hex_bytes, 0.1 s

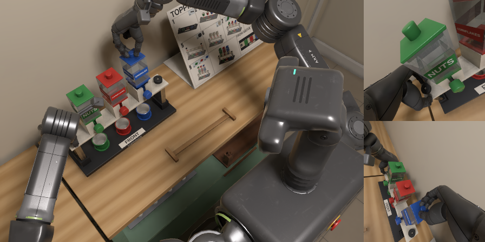R -144 600 643, 5 100 -8, -98 7 19, 9, tips 15 36 124, 23 59 125, 6 60 125, -10 43 56, -22 42 51. L -327 756 463, 1 100 0, 67 0 -75, 42, tips 15 -18 124, 24 -76 126, 6 -75 125, -10 -40 66, -21 -39 60. Base. Camera 905, -1 83 56, 100 1 0

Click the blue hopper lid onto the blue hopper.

7F980780D800800800FFF8008008008008008008008008008008008008008008008008008008008008008FA800800800800800800800800800800800800800800800800800800
